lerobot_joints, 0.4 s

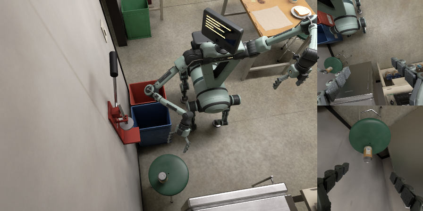R joints 26 57 -30 117 -157 90 -95, 582 -397 714, 55 -39 -74, 71 68 17, 116. L joints 158 35 -129 86 -40 103 -142, 467 215 1115, 0 0 -100, 0 100 0, 116. Torso joints 240. Camera 1014 -516 2095, -49 3 -87, 15 99 -5
{"right_j1.pos": 26.2, "right_j2.pos": 57.1, "right_j3.pos": -30.4, "right_j4.pos": 117.2, "right_j5.pos": -156.9, "right_j6.pos": 90.0, "right_j7.pos": -94.9, "right_grip.pos": 100, "left_j1.pos": 158.3, "left_j2.pos": 35.2, "left_j3.pos": -129.3, "left_j4.pos": 86.3, "left_j5.pos": -40.1, "left_j6.pos": 103.1, "left_j7.pos": -142.5, "left_grip.pos": 100, "t1.pos": 240.3}

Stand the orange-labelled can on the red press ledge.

{"right_j1.pos": 49.2, "right_j2.pos": 56.6, "right_j3.pos": -68.0, "right_j4.pos": 104.4, "right_j5.pos": -164.0, "right_j6.pos": 86.8, "right_j7.pos": -76.1, "right_grip.pos": 100, "left_j1.pos": 158.2, "left_j2.pos": 35.2, "left_j3.pos": -129.3, "left_j4.pos": 86.2, "left_j5.pos": -40.0, "left_j6.pos": 103.2, "left_j7.pos": -142.5, "left_grip.pos": 100, "t1.pos": 240.1}
